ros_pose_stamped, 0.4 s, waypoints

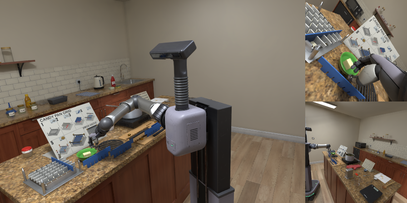R 437 -374 107, 7 -12 -99, 48 -87 14, 14, tips 12 26 104, 20 53 105, 5 52 105, -8 34 55. Base. Camera 552 812 657, -38 -89 -26, -91 41 -8
pose: {position: {x: 0.4372, y: -0.3736, z: 0.1069}, orientation: {x: 0.966, y: 0.248, z: 0.019, w: 0.067}}
gripper: {position: 0.0143}
thumb: {thumb_x: 0.0122, thumb_y: 0.0257, thumb_z: 0.1039}
index: {index_x: 0.0204, index_y: 0.0529, index_z: 0.1049}
middle: {middle_x: 0.0054, middle_y: 0.0523, middle_z: 0.1050}
ring: {ring_x: -0.0081, ring_y: 0.0338, ring_z: 0.0552}
base: {forward: 0.0000, left: 0.0000, turn_left: 0.000}

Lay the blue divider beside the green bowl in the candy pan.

pose: {position: {x: 0.4374, y: -0.3757, z: 0.0560}, orientation: {x: 0.965, y: 0.252, z: 0.020, w: 0.067}}
gripper: {position: 0.0145}
thumb: {thumb_x: 0.0123, thumb_y: 0.0255, thumb_z: 0.1040}
index: {index_x: 0.0204, index_y: 0.0530, index_z: 0.1049}
middle: {middle_x: 0.0054, middle_y: 0.0524, middle_z: 0.1049}
ring: {ring_x: -0.0081, ring_y: 0.0338, ring_z: 0.0553}
